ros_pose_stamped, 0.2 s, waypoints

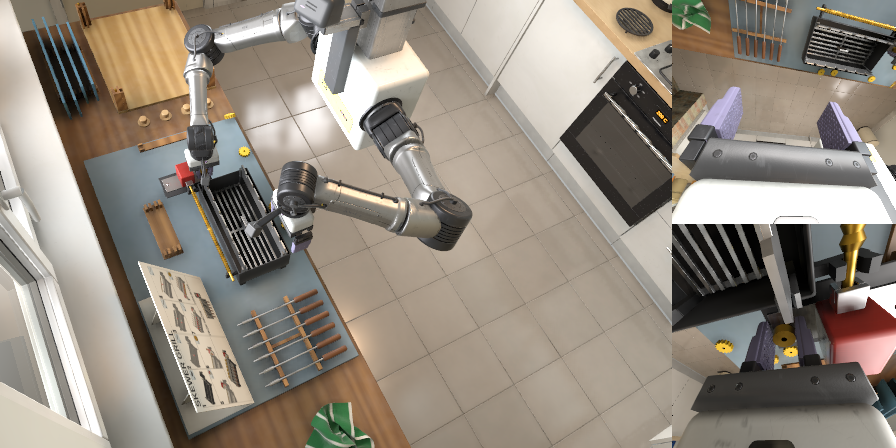R 472 -97 940, 0 0 -100, 100 -9 0, 27. L 438 395 1392, 0 0 -100, 0 -100 0, 94. Base. Camera 757 857 2454, -34 -35 -87, -87 46 16
right_pose: {position: {x: 0.4725, y: -0.0968, z: 0.9400}, orientation: {x: -0.737, y: -0.676, z: -0.001, w: 0.001}}
right_gripper: {position: 0.0274}
left_pose: {position: {x: 0.4383, y: 0.3948, z: 1.3919}, orientation: {x: 1.000, y: 0.000, z: 0.000, w: 0.000}}
left_gripper: {position: 0.0940}
base: {forward: 0.0000, left: 0.0000, turn_left: 0.000}

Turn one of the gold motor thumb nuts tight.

right_pose: {position: {x: 0.4726, y: -0.0966, z: 0.9399}, orientation: {x: -0.741, y: -0.672, z: 0.000, w: 0.000}}
right_gripper: {position: 0.0339}
left_pose: {position: {x: 0.4381, y: 0.3946, z: 1.3919}, orientation: {x: 1.000, y: 0.000, z: 0.000, w: 0.000}}
base: {forward: 0.0000, left: -0.0001, turn_left: 0.000}
